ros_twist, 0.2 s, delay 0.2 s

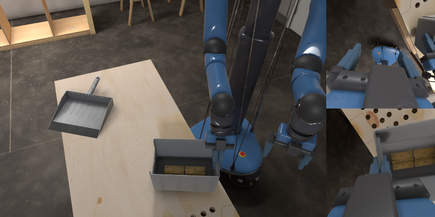R 717 34 135, 46 19 -87, 35 -94 -2, 7. L 685 216 256, 0 0 -100, 0 -100 0, 94. Camera 1232 62 950, -62 -28 -73, -41 91 0

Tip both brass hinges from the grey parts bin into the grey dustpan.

right_twist: {linear: {x: -0.030, y: -0.208, z: 0.091}, angular: {x: 0.16, y: 0.04, z: -0.64}}
right_gripper: {position: 0.001}
left_twist: {linear: {x: 0.001, y: 0.002, z: 0.000}, angular: {x: 0.00, y: 0.00, z: 0.00}}
left_gripper: {position: 0.094}
